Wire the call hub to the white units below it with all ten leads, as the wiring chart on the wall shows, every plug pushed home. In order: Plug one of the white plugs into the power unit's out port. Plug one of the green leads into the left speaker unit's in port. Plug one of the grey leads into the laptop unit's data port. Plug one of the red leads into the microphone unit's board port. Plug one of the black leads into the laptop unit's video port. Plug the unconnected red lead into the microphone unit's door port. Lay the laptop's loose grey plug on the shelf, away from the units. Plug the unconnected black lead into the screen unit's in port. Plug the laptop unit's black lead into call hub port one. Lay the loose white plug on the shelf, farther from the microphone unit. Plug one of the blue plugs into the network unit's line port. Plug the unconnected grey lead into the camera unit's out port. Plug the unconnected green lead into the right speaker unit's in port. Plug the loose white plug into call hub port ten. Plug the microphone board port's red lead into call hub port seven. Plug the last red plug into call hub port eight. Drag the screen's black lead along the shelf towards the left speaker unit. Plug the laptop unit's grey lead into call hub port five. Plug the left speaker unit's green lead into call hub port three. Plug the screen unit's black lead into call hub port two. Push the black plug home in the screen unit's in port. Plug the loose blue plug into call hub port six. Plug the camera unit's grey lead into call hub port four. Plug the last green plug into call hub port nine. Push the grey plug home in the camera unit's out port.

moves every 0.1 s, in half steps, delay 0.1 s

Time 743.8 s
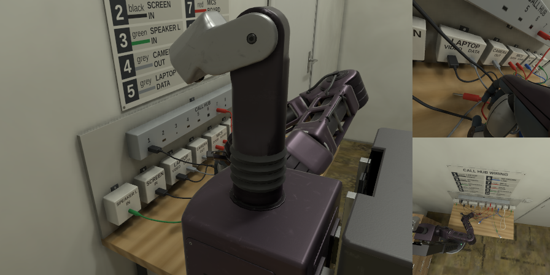C524 R503627448479598496484500599015t514520591i514559591m505536562r492534555l482533550e577554425

R482524537
R482512546
R486510540
R491518527
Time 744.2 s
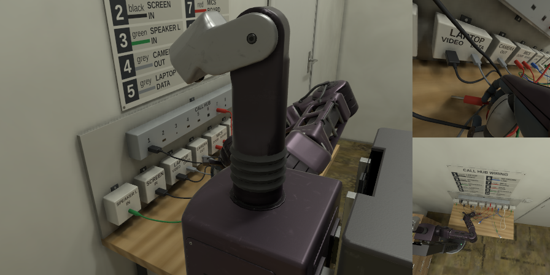C524 R500632453479598496484500599015t514520591i514559591m505536562r492534555l482533550e574561429

R493522512
R496522506
R498514501
hold
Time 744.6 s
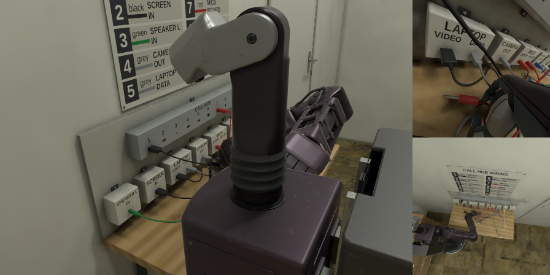C524 R499636459479598496483500599015t514520591i514559591m505536562r492534555l482533550e573564431

hold
Ri499500501
hold
hold
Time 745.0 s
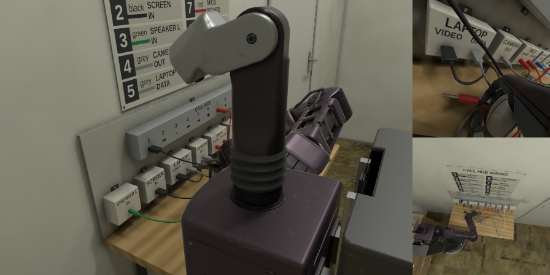C524 R499637459479598497483500599015t514520591i514559592m505536562r492534555l482533550e573565431

hold
hold
hold
Ri500501499
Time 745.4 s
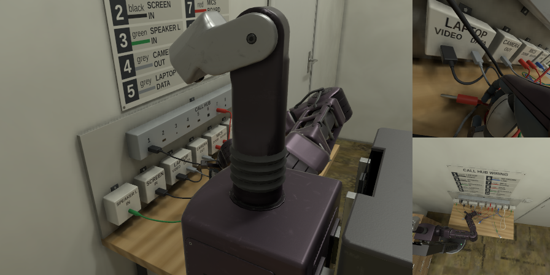C524 R499637459479598497483500599015t514520591i514559592m505536562r492534555l482533550e573565431

hold
hold
hold
R497500499
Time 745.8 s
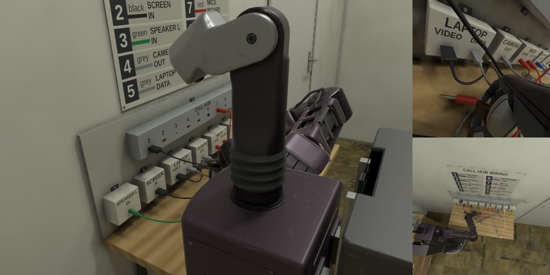C524 R499637459479598497484500599015t514520591i514559591m505536562r492534555l482533550e573565431

R490494502498498505500
R483490506496494511500
R478494506497494512500i500499500
R476502505499494512500
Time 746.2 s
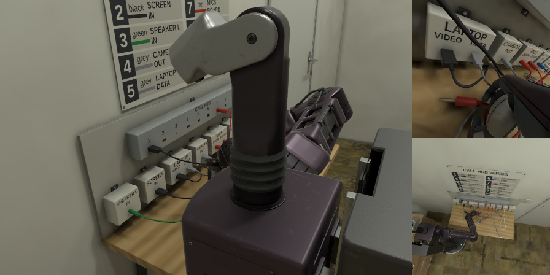C524 R497636459476597495482501598016t514520591i514559591m505536562r492534555l482533550e573564431

R481514502
R489520501
R495522498
R496518497500500500500i499501501
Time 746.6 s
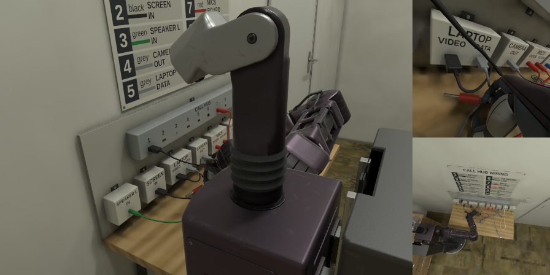C524 R494638460471596494480500598015t514520591i514558591m505536562r492534555l482533550e572567432

R499512498
R499506498
hold
hold
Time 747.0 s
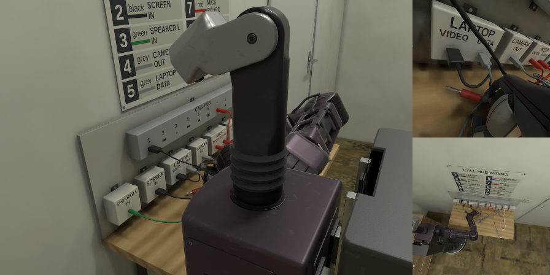C524 R494641460471596494480500598015t514520591i514559592m505536562r492534555l482533550e571568432

R498504492501500493500
R499506485501498488500
R499506479500498491500
R500504476
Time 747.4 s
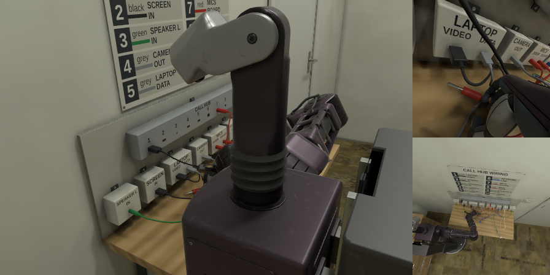C524 R494641459474596495480500598016t514520591i514559592m505536562r492534555l482533550e571569433

R501500473
R502500472i500500499
R501500473
R501500473i500499499
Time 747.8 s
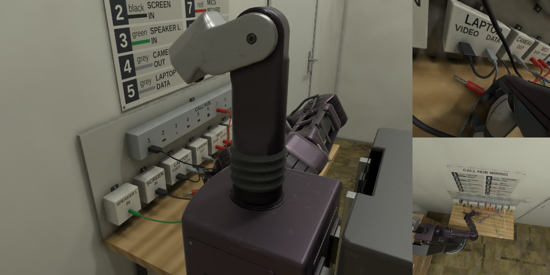C524 R494641455476597494479500598016t514520591i514560592m505536562r492534555l482533550e571569433

R501500473
R501500473
R501498473
R501498475
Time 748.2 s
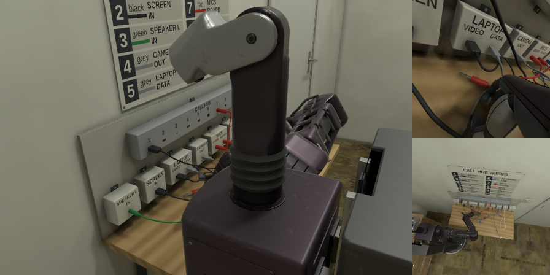C524 R495642449476597494479500598015t514520591i514559591m505536562r492534555l482533550e571569433

R501500484
hold
hold
hold
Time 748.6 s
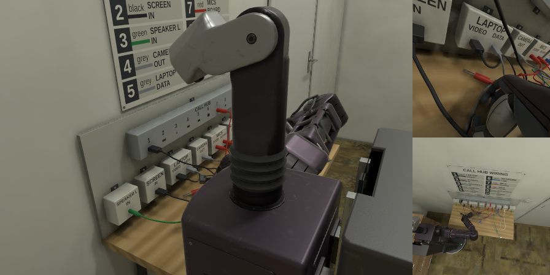C524 R495642446476597494479500598015t514520591i514559591m505536562r492534555l482533550e571569433

R503484501500508500500
R504468505500516500500
R508454507501522502500
R509450509501524502500
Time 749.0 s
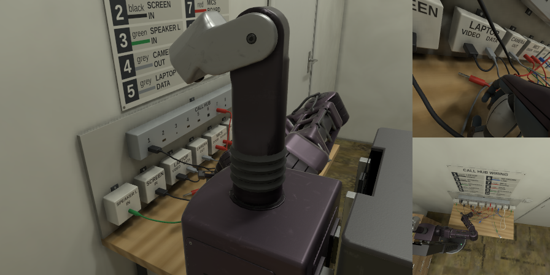C524 R496638447476597496486501599015t514520591i514559591m505536562r492534555l482533550e571568432

R509452509501524502500
R506460508500520500500
R504476503500512500500
R500490500
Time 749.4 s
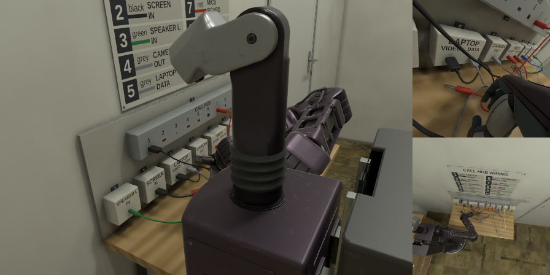C524 R498629448474597500500500600015t514520591i514559591m505536562r492534555l482533550e573565431

hold
hold
hold
hold
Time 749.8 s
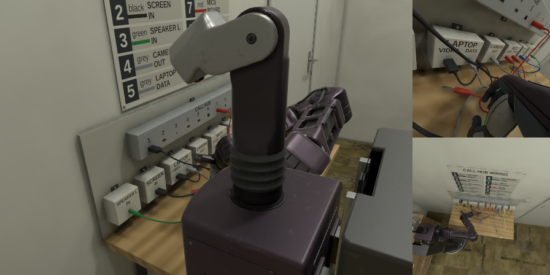C524 R498628449474597500502500600015t514520591i514559591m505536562r492534555l482533550e573564431

Rt500499501i500501502
Rt500495507i498507509
Rt500484513i498518513
Rt501475511i499524510
Rt499477505i501519503
Ri501511499
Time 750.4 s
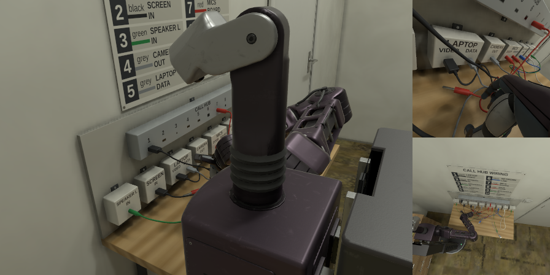C524 R498628449474597500502500600041t514504604i512578605m505536562r492534555l482533550e573564431

Rt498494499
Rt499497499
hold
Rt500511501i500488501
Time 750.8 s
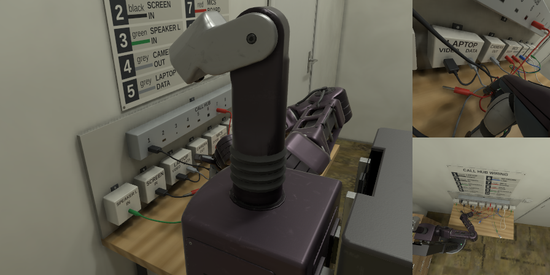C524 R498628449474597500502500600060t513490603i513589604m505536562r492534555l482533550e573564431

Rt500516501
Rt500514500i500488500
Rt500511500i500488500
Rt500513500i500487500
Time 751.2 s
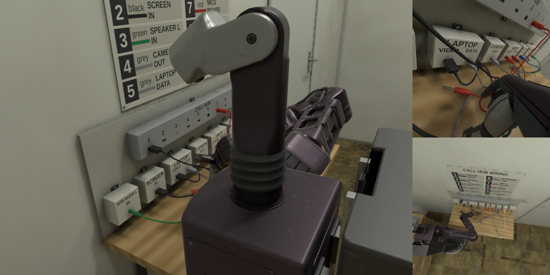C524 R498628449474597500502500600037t513506604i513574605m505536562r492534555l482533550e573564431

Rt500513500i500487500
Rt500510500i500488500
Rt500509500i500495500
Rt500502500i500495500
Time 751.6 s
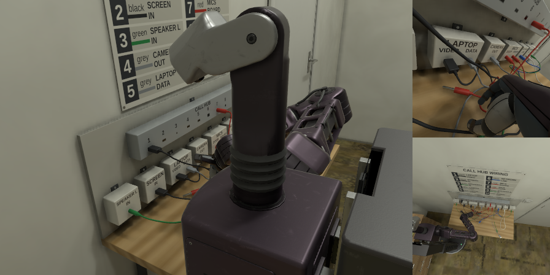C524 R498628449474597500502500600015t513520605i513558605m505536562r492534555l482533550e573564431

Rt500503500
Rt500509497i501489497m500500499l500500499
Rt500502500i500499500m499500500l499500500
Rt501510497i502490497m500500499r500500499l500500499
